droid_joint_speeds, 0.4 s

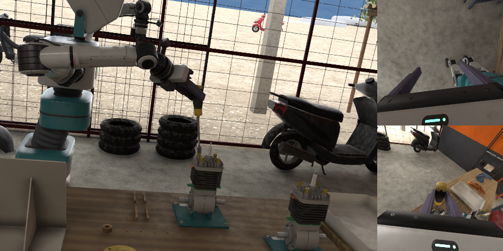R joints 50 108 -40 106 -38 46 123, 480 -409 408, 73 49 -47, 64 -74 22, 32. L joints -8 127 40 111 -45 99 -139, 323 299 416, 0 0 -100, 0 -100 0, 128. Torso joints 395. Base. Camera 190 -1718 638, 20 95 -24, 98 -17 14

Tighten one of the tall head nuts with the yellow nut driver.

[-0.16, -0.19, 0.22, -0.29, -0.05, 0.21, 0.26, 0.83, 0.00, 0.00, 0.00, 0.00, 0.00, 0.00, 0.00, 0.00, 0.000, 0.000, 0.000, 0.000]
